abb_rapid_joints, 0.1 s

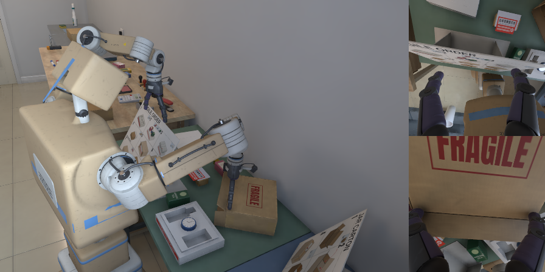R joints 115 20 -126 81 -66 26 -72, 467 -248 900, 0 0 -100, -75 -66 0, 126, tips 0 -100 128, 0 100 130. L joints 149 6 -118 88 -75 57 -105, 364 131 1127, 0 0 -100, 0 -100 0, 126, tips 0 75 146, 0 -74 147. Torso joints 454. Base. Camera -251 -855 1684, 59 64 -50, 76 -65 5
T_ROB_R: MoveAbsJ [114.9,19.7,-126.2,80.6,-65.7,25.7,-72.1], vmax, fine, tool0;
T_ROB_R: g_MoveTo 126.1;
T_ROB_R: Set_thumb [0.0,-100.0,128.3];
T_ROB_R: Set_index [0.0,100.2,130.0];
T_ROB_L: MoveAbsJ [149.2,6.0,-117.7,87.8,-74.6,57.3,-104.7], vmax, fine, tool0;
T_ROB_L: g_MoveTo 126.1;
T_ROB_L: Set_thumb [0.0,74.6,146.0];
T_ROB_L: Set_index [0.0,-74.0,146.6];
Set_torso [454.4];
Set_base [0.0,0.0,0.0];

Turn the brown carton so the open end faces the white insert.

T_ROB_R: MoveAbsJ [114.8,20.0,-126.3,81.0,-65.2,25.4,-73.0], vmax, fine, tool0;
T_ROB_R: g_MoveTo 125.8;
T_ROB_R: Set_thumb [0.0,-98.1,129.3];
T_ROB_R: Set_index [0.0,100.8,129.2];
T_ROB_L: MoveAbsJ [149.2,5.9,-117.7,87.8,-74.7,57.3,-104.8], vmax, fine, tool0;
Set_base [0.2,-0.2,0.0];
